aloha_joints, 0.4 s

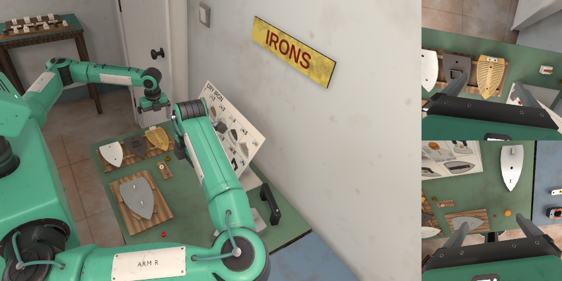R joints 107 34 -85 111 -72 98 -101, 490 -104 265, 0 0 -100, 0 -100 0, 110. L joints 86 62 -86 103 88 -91 -52, 570 374 97, -1 1 -100, 100 -4 -1, 110. Torso joints 580. Base. Camera 201 -642 936, 41 62 -67, 85 -52 4
[1.503, 1.090, -1.501, 1.795, 1.536, -1.595, -0.909, 1.00, 1.865, 0.601, -1.482, 1.942, -1.251, 1.716, -1.766, 1.00, 0.580, 0.000, 0.000, 0.000]

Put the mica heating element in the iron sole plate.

[1.478, 1.093, -1.507, 1.796, 1.520, -1.570, -0.910, 0.91, 1.864, 0.601, -1.482, 1.942, -1.252, 1.717, -1.766, 1.00, 0.580, 0.000, 0.000, 0.000]
